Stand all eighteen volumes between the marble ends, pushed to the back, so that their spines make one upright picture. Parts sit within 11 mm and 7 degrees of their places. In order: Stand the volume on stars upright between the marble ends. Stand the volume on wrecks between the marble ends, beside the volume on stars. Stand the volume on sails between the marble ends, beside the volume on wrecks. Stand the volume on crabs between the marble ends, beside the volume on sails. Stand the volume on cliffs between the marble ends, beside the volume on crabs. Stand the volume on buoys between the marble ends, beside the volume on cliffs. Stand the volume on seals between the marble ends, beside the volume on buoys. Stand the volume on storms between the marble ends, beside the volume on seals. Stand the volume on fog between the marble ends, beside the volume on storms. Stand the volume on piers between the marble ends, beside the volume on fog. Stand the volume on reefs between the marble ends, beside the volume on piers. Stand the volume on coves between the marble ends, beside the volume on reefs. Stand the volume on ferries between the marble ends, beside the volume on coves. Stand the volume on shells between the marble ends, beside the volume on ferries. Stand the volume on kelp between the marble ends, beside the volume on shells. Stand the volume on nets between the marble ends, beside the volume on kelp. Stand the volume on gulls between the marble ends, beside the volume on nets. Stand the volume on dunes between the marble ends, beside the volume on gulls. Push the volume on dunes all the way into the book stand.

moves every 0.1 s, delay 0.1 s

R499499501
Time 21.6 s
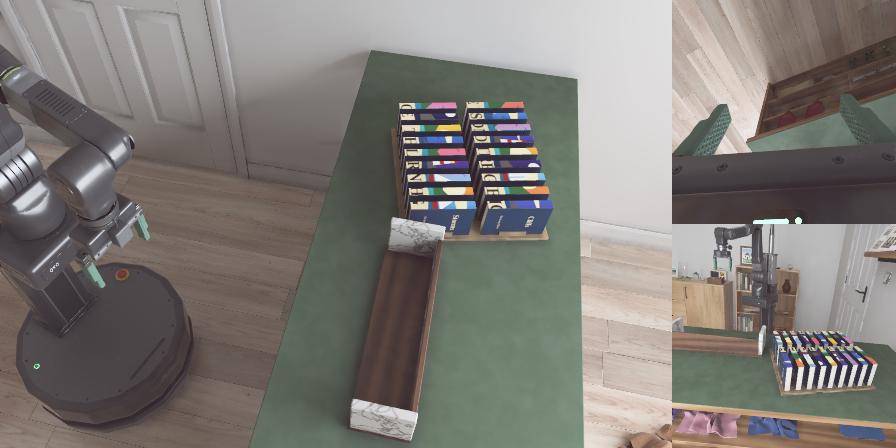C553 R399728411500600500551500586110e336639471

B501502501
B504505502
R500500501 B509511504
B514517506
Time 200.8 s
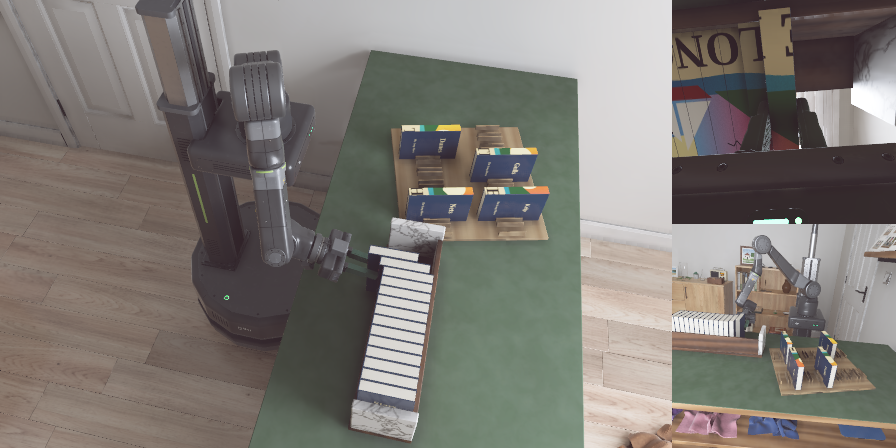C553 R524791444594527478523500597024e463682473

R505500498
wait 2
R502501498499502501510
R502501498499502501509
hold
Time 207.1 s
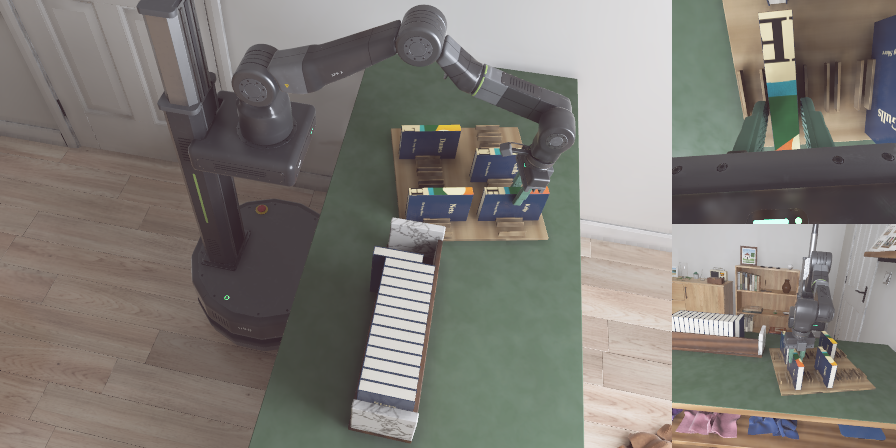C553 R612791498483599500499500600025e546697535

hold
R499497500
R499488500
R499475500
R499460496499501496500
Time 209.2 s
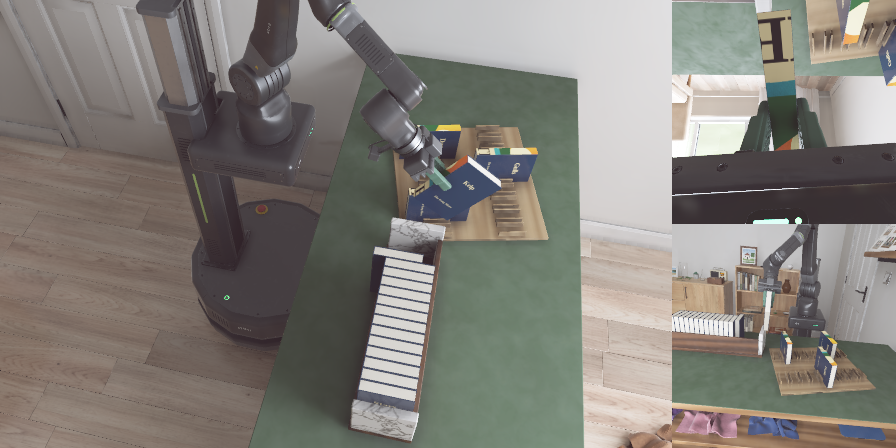C553 R558748473567573487514505599024e477642536

R452503484498502482500
R453506484498502481500
R454509484497502481500
R455514484497502481500
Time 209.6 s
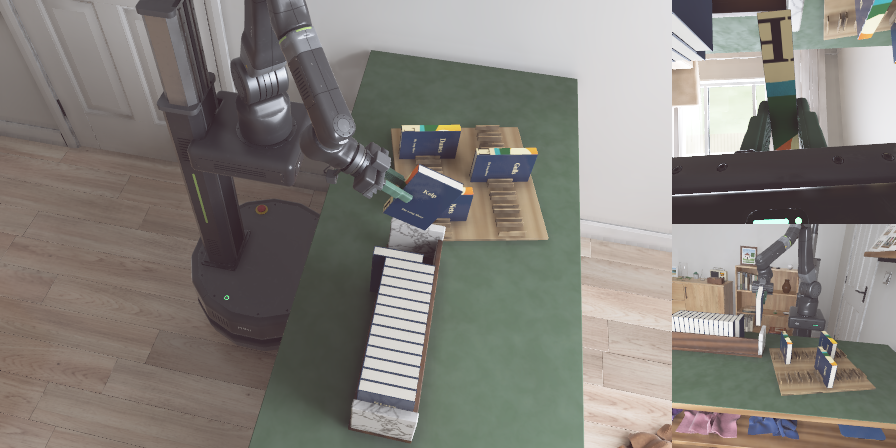C553 R537750466584552483519503598024e467642527

R458520484498502482500
R468531485498502485500
R479541487498502488500
R491549490499501491500
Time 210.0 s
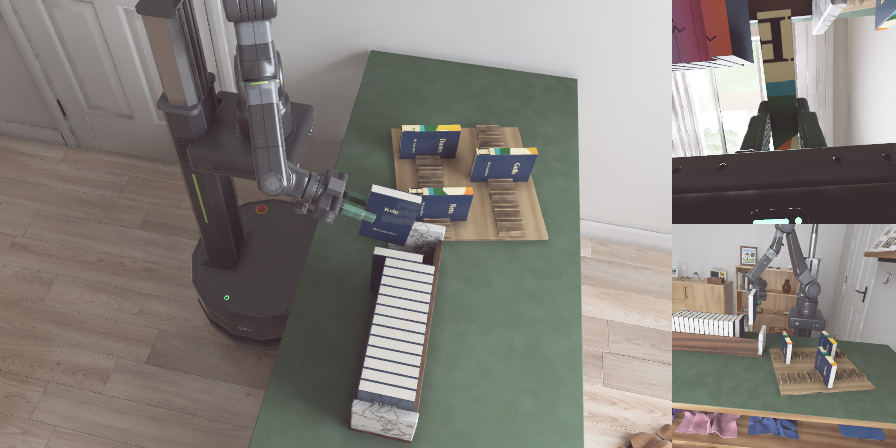C553 R519759459593528479522501598024e459653502

R499551492500501494500
R504547495500501497500
R505539496499500498500
R503524498499500498500
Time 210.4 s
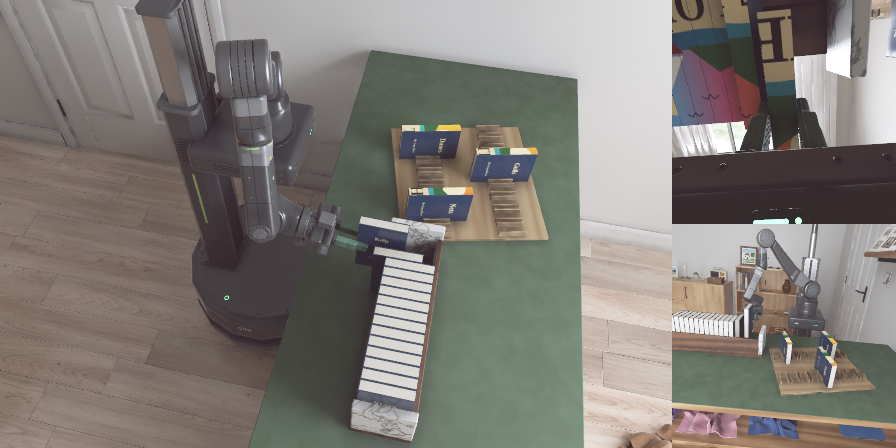C553 R518780455595519477524500597024e457675477

R501511500
hold
hold
hold
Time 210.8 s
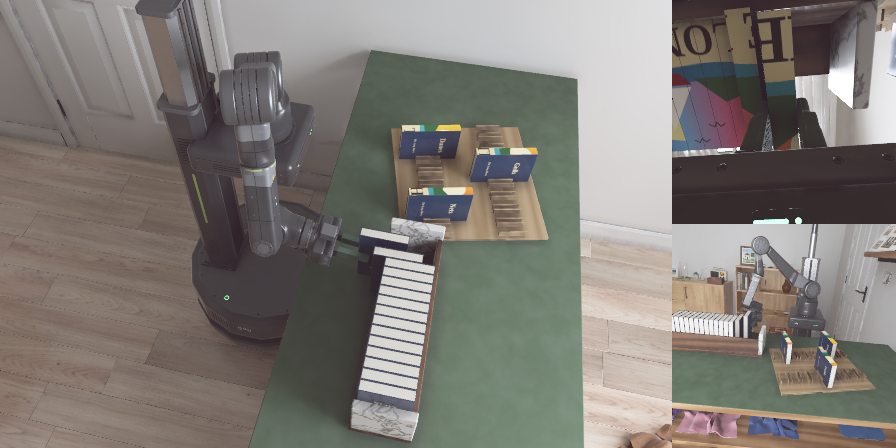C553 R519788454596518476524500597024e458683472

hold
R500499501500500499500
hold
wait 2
R502503496
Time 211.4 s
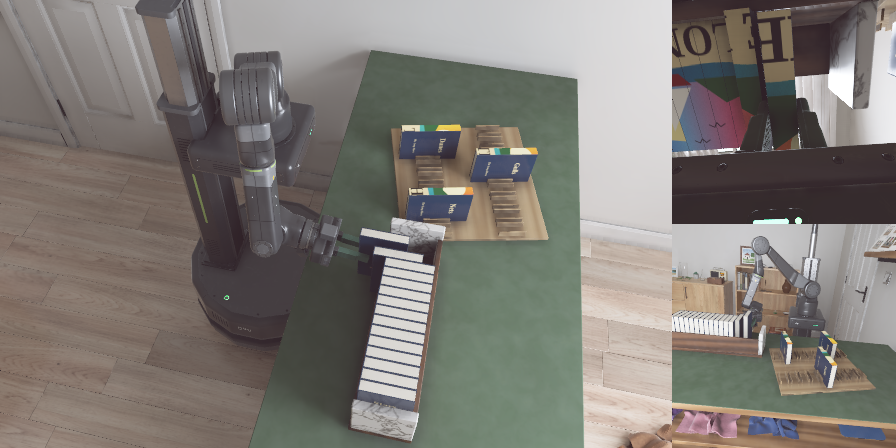C553 R519788454596517477524500597024e458683471

R505507491499500499500
R509506491
R512503493
R514501496
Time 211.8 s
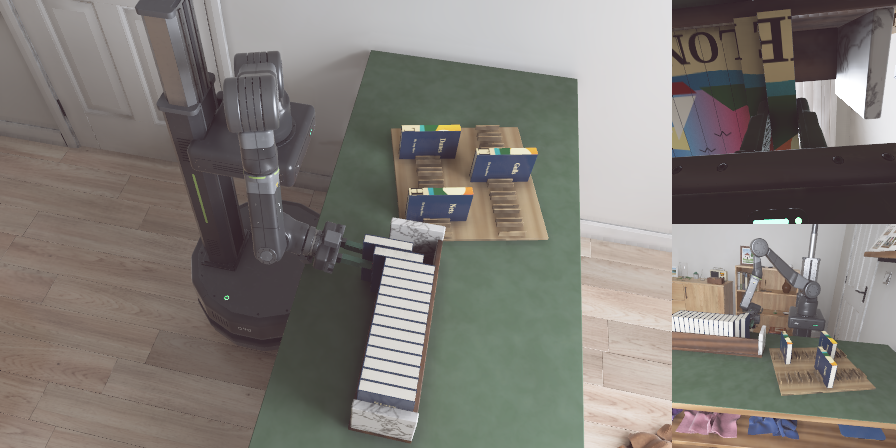C553 R521790451596516477524500597024e460686470

R514500496
R512500497
R511501497
hold
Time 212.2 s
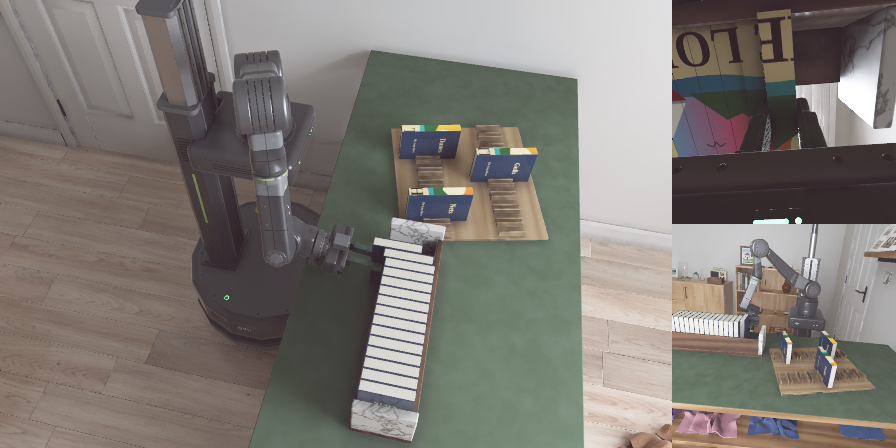C553 R526791449596516477523500597024e464687470

hold
hold
R501500499500501501510
R501500499500501501509
hold
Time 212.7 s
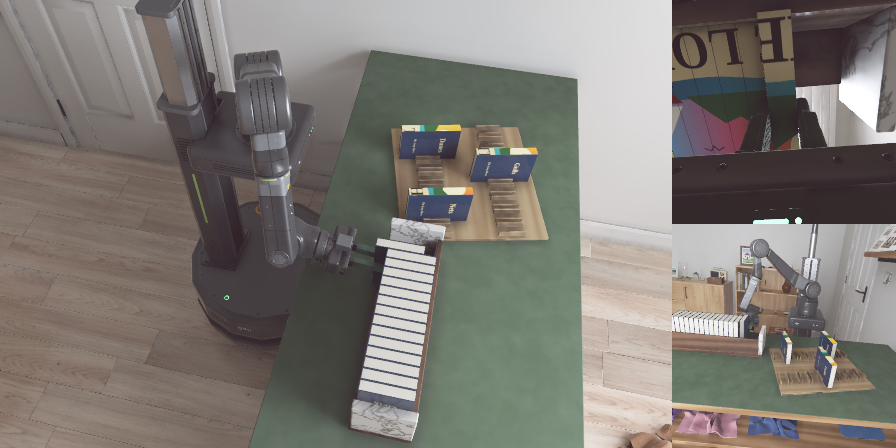C553 R527791449596517477523500597025e465687470

hold
R496497502
R487493504500500502500
R474486508500500505500
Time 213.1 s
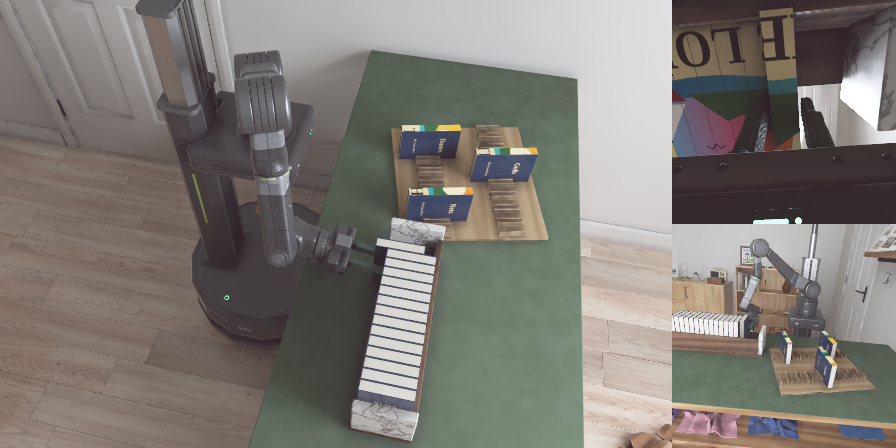C553 R526790449596517477524501597033e465686470

R464479511501500508500
R465474514501499511500
R473473517501498515500
R485475519502498518500
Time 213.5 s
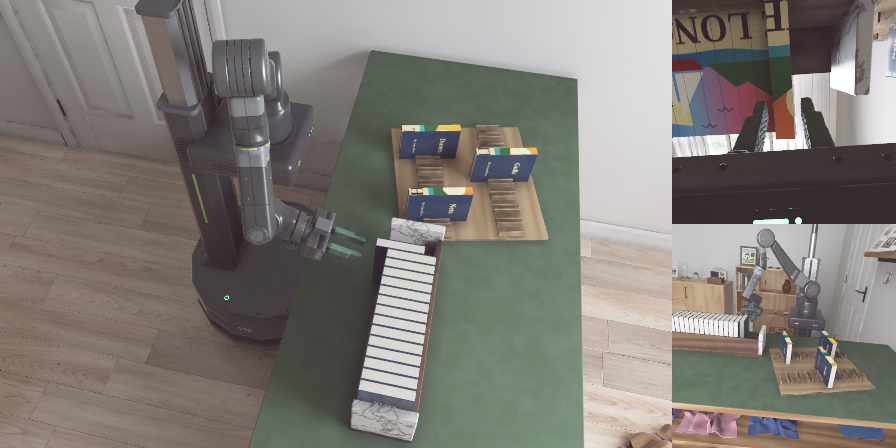C553 R514783453593528477523502597033e456673479

R497480521502498520500
R509487523503497520500
R519493524503497519500
R525496524502498519500
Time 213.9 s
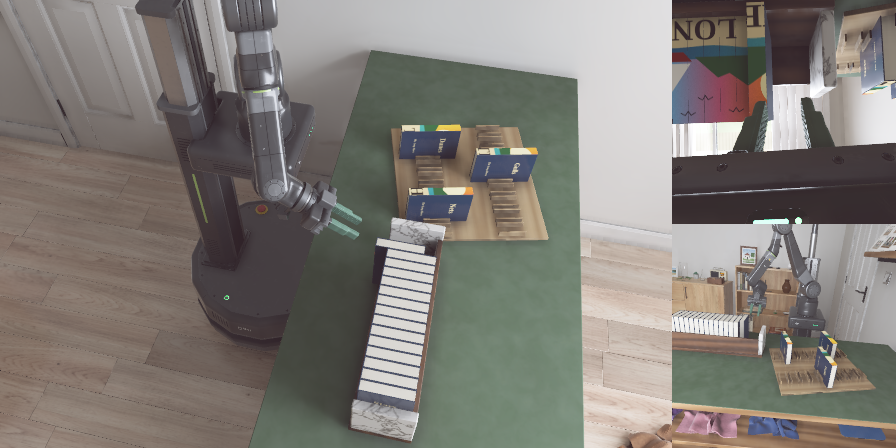C553 R512774463581556482518504598033e460654502

R527498525502498520500
R528498525502498519500
R528498524502498519500
R527498523502498519500
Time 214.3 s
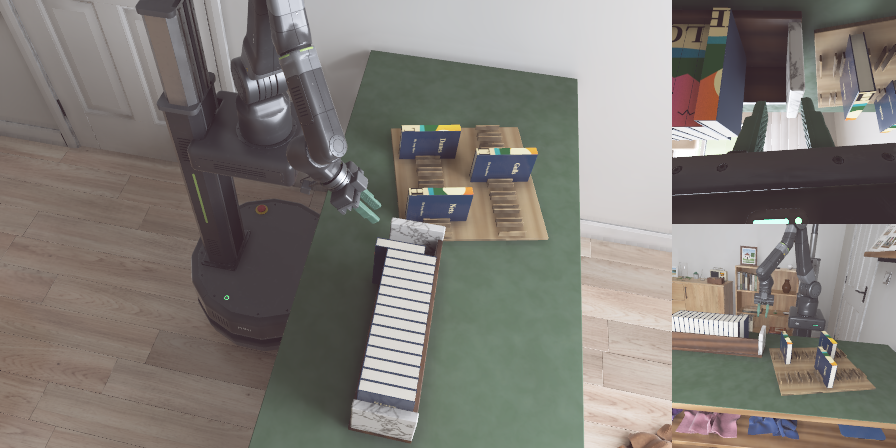C553 R524773473563577487514505599033e471646520

R527498522502498518500
R526499521502498518500
R526498521502498518500
R526498521502498519500
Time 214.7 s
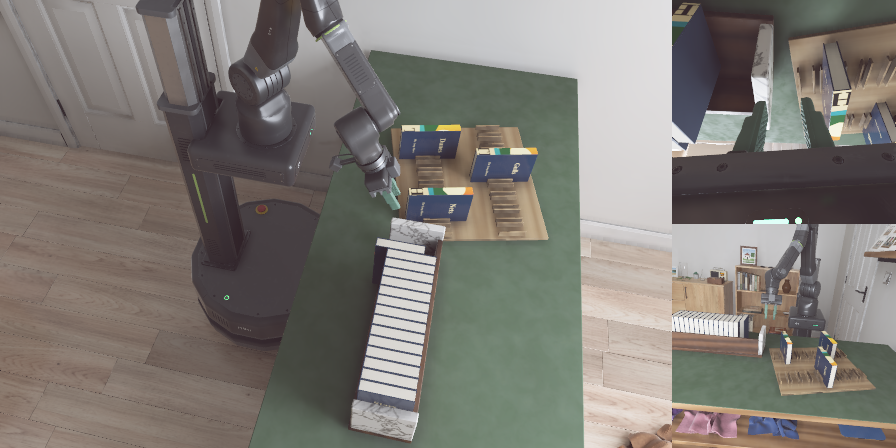C553 R536773482540591492508505600033e481644532

R525498521501499519500
R525498520501499519500
R525498519502498519500
R525499519502498519500
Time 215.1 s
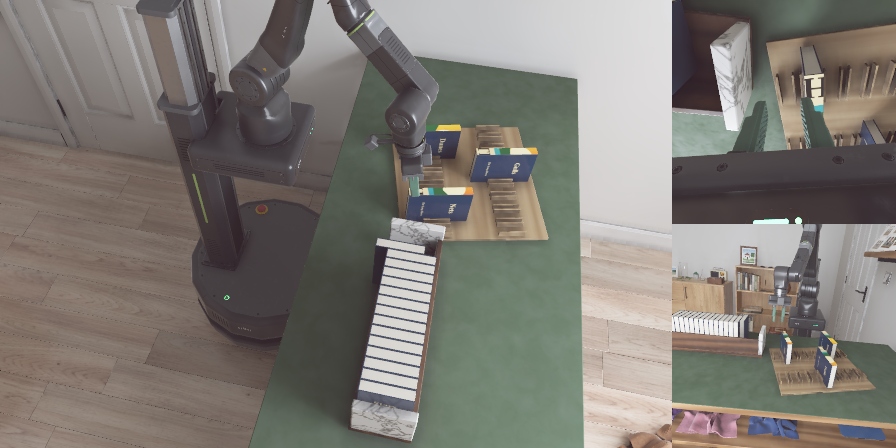C553 R548772490513599495504504600033e492646537

R525499519502498518500
R526500516502498518500
R526503512502498518500
R521505508502499515500
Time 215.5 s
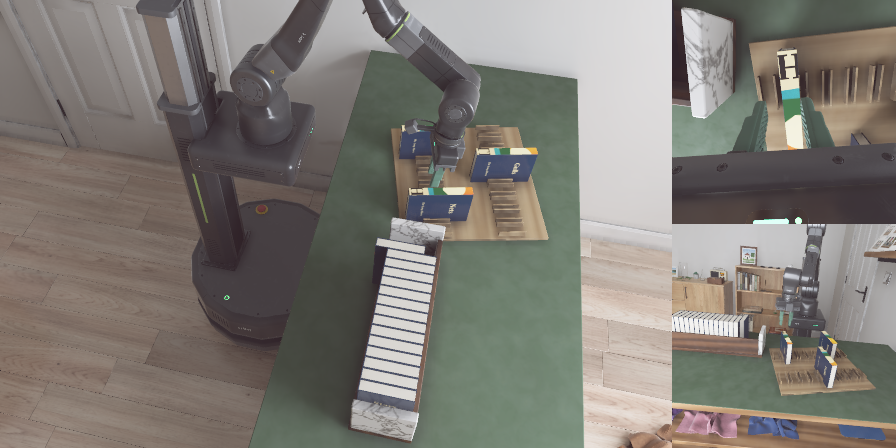C553 R559772497485599498501502600033e507654538

R514506503502499510500
R507504500501499505500
hold
hold
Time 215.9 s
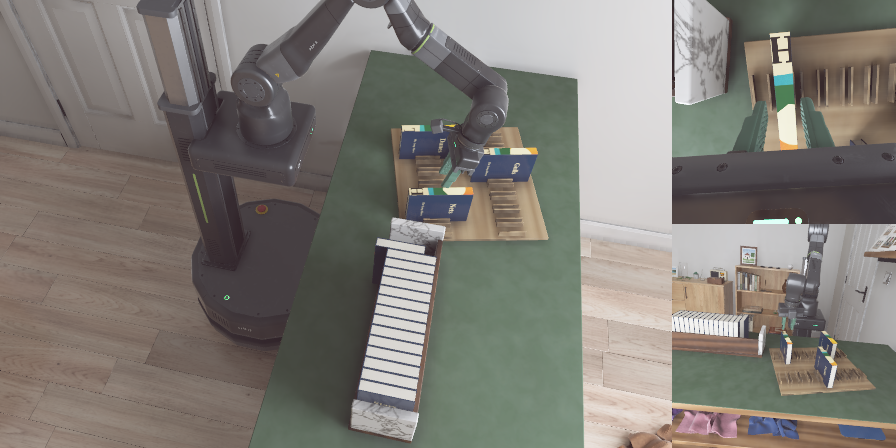C553 R565774498472596500499500600033e518662537

hold
hold
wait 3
R498513500
R498527500
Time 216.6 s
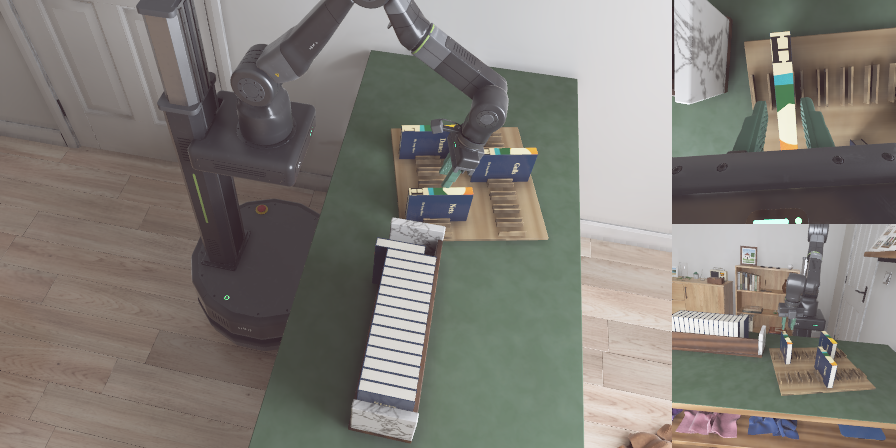C553 R565774498473596500499500600033e518662537

R499533500
R499530500
R499524500
R499518500
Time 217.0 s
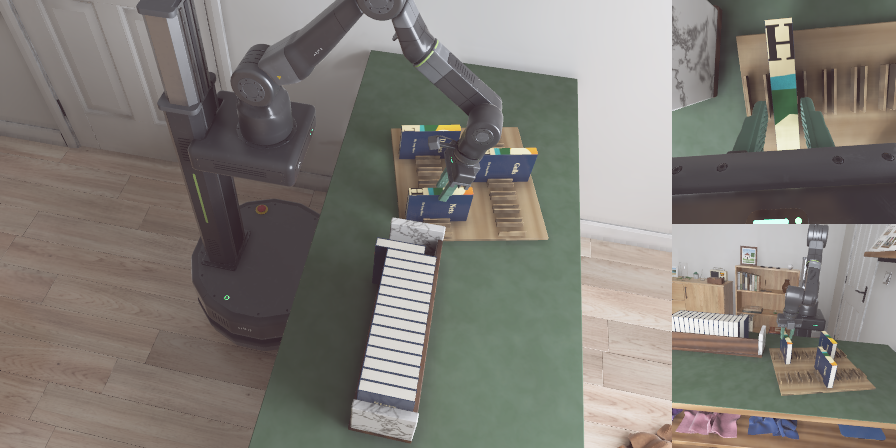C553 R565788498472596500499500600033e524668535

R499509501
hold
hold
hold
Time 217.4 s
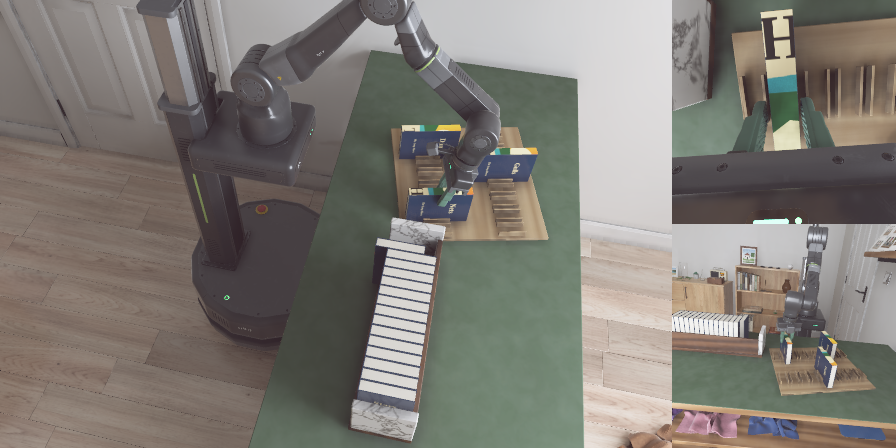C553 R565791498473596500499500600033e526670534

R499500500500500500467
hold
hold
hold
hold
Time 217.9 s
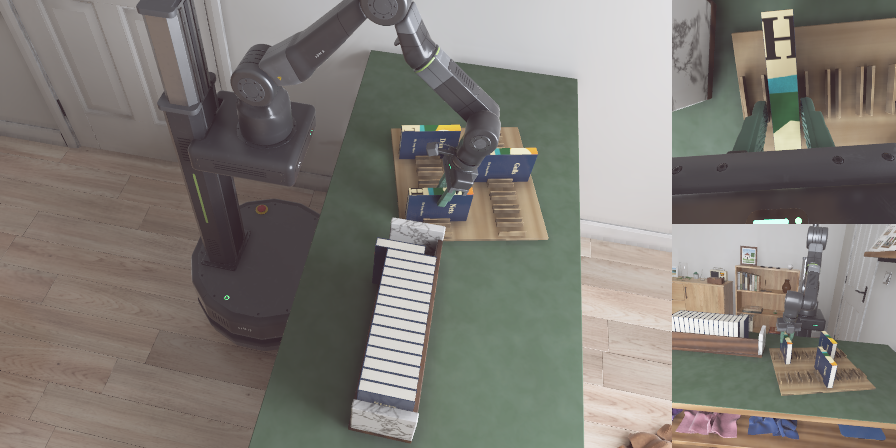C553 R565792498472596500499500600033e526670534

hold
R499497500
R499487500
R499476500
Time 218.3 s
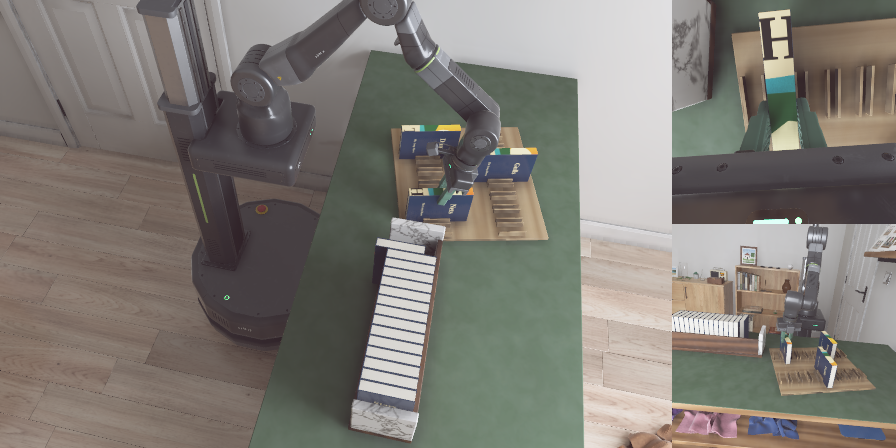C553 R565791498472596500499500600024e526670534

R495470500500500497500
R489469498499501494500
R478470496499502490500
R468471494499502485500
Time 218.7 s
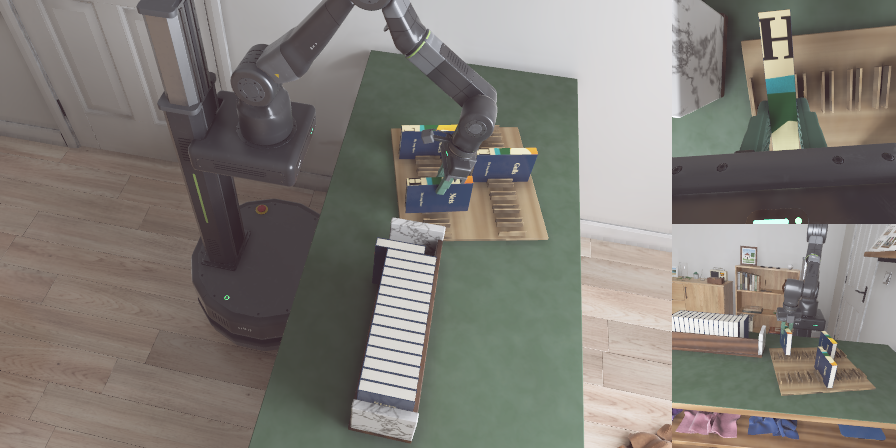C553 R562779497479598499500501600024e518662536

R462471492498502482500
R460470491498502482500
R460471489498502482500
R459472486498503482500
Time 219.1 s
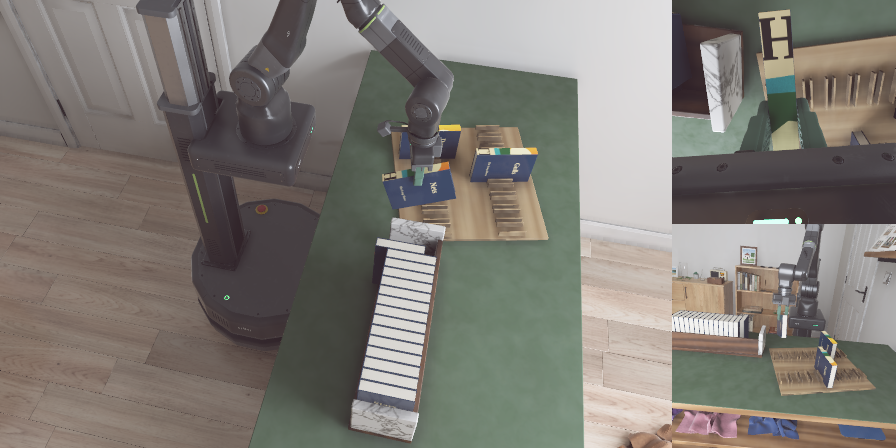C553 R545767494505600497503503600024e495647539

R458473484498503483500
R458473482498502484500
R458474481498502483500
R458476480498502483500
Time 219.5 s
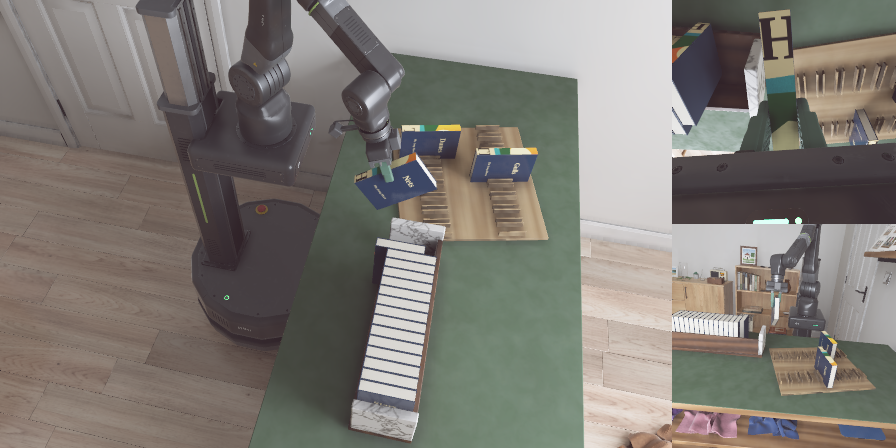C553 R528756487531595494508504600024e471639545

R461481479498502483500
R466488480498502482500
R474497480498502482500
R480506482498502482500
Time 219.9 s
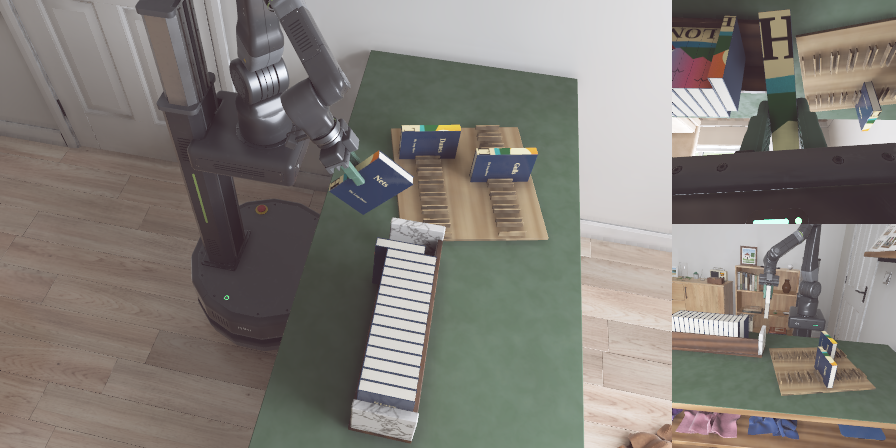C553 R512750478555583489513504599024e458637549

R488517482498502481500
R495526483498503481500
R503536485498503482500
R509542486498502482500
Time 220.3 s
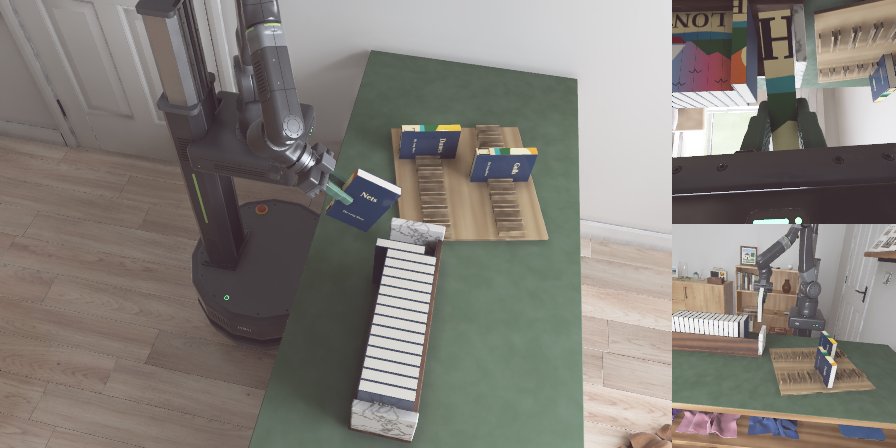C553 R507757471573567485517503599024e458640533

R515545486498502482500
R519545487498502482500
R522542488498502483500
R522537488498502484500
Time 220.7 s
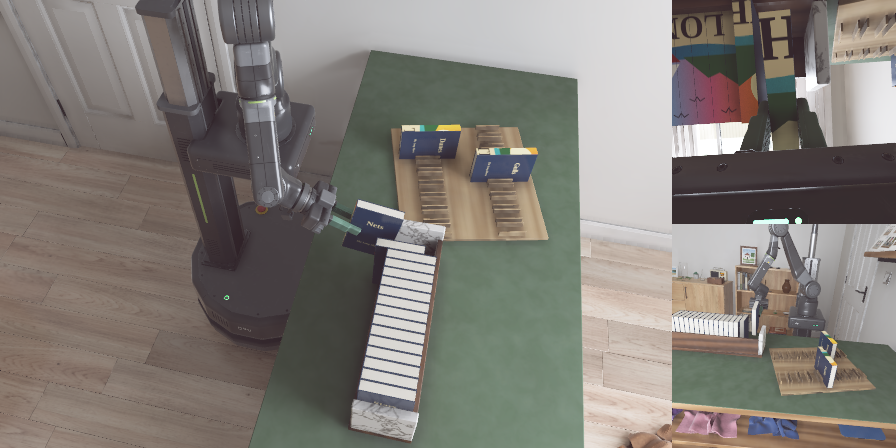C553 R514778463588542480522501598024e459657497

R516526492498501488500
R510514497499500492500
R505504501
hold
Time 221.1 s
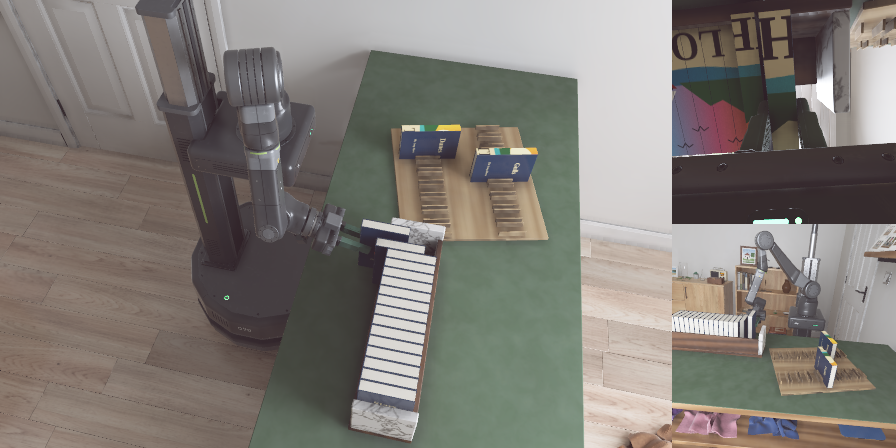C553 R520788459593528477524500597024e460676477

hold
hold
R500499501
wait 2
R501499502
hold
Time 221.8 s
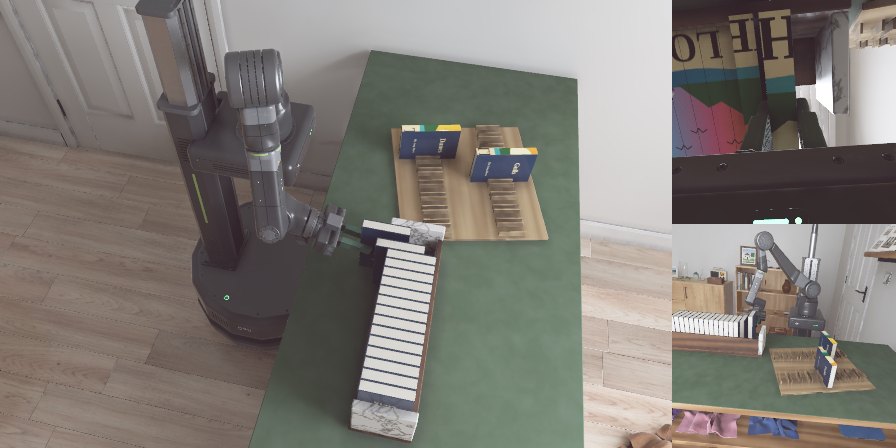C553 R520788460593528478523500597024e461677476

hold
hold
R501503496
R504507491499501499500
R508506490
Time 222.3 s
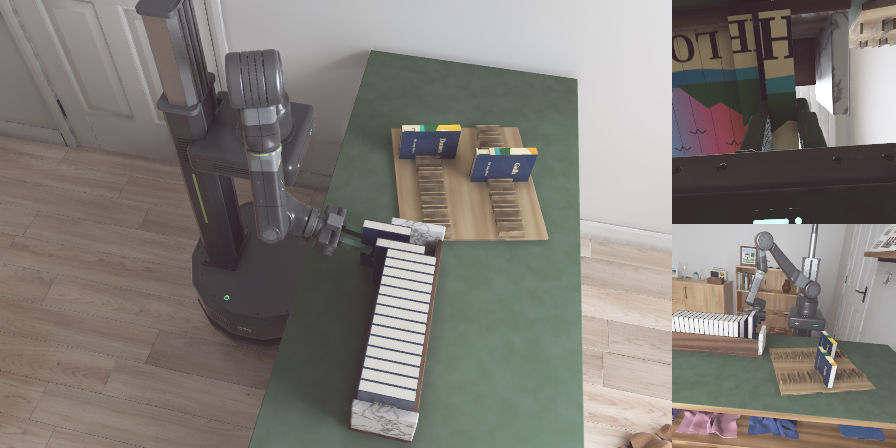C553 R520788459593528478523500597024e461677476

R511502493
R513500496499500499500
R513500496
R512501497
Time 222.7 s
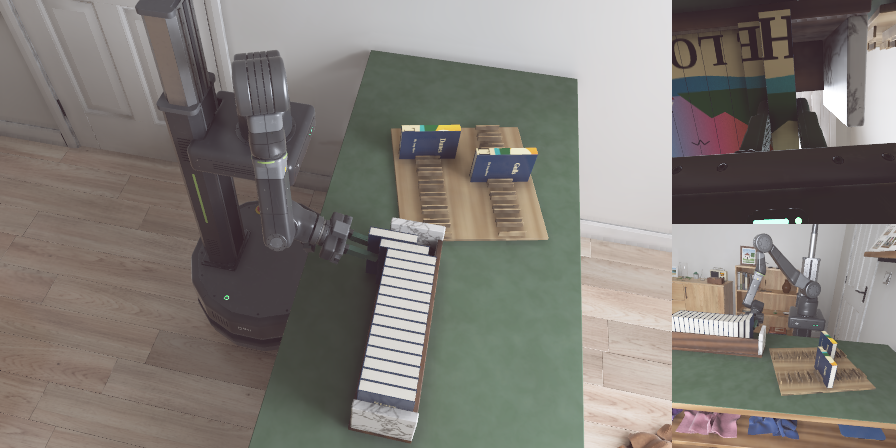C553 R525790456594527478523500597024e465680474

R510501497
R506501498
hold
hold
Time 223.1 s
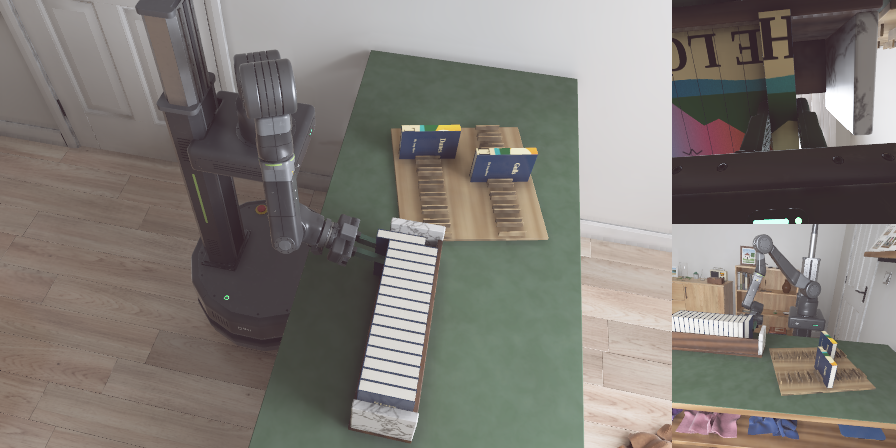C553 R528791455594527478523500597024e467681474

R501500499500501499510
R501500499500501499509
hold
hold
